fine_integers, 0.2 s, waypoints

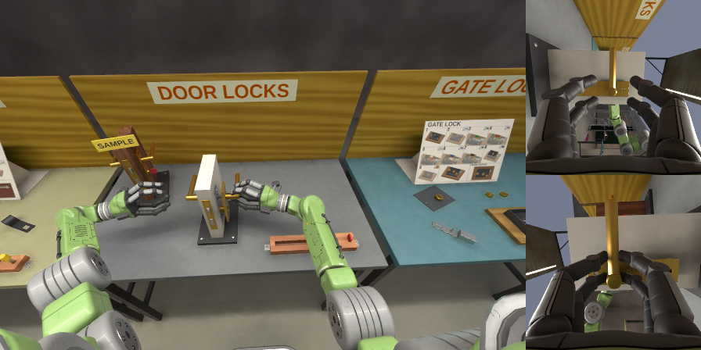R 571 67 207, 33 95 0, -1 0 -100, 8, tips 18 -12 145, 18 12 146, -18 16 146, -18 -15 145. L 570 314 207, 34 -94 0, 0 0 100, 46, tips 19 31 147, 18 -31 147, -18 -31 146, -18 30 146. Base. Head -3 45. Camera 113 -3 747, 70 -3 -71, -5 -100 0
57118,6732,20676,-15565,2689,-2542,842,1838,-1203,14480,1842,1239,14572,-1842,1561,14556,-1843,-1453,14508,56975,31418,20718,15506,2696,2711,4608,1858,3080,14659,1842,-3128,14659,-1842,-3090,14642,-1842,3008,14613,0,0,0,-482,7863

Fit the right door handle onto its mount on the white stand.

57087,8100,20772,-15545,2694,-2547,0,1843,2649,11619,1842,-3953,9579,-1842,-3720,9921,-1842,3704,9959,56957,31420,20722,15507,2695,2712,4595,1858,3104,14664,1842,-3143,14635,-1842,-3037,14634,-1842,3013,14568,1,1,1,-475,7864
